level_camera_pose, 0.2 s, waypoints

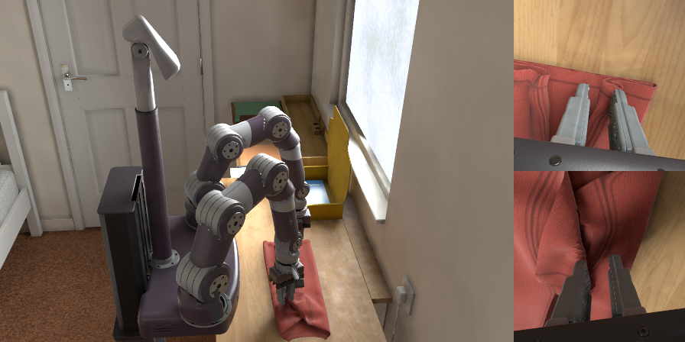R 89 1169 1198, -1 100 -1, -86 -1 -51, 23. L 136 1182 1489, 0 100 0, 100 0 7, 24. Base. Camera 1209, 0 51 86, 100 0 0
R522792549499600499414499449023 L534796622500600500600500507024 B500500500

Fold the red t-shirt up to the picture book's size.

R521792549 L533796622500600500600501507024
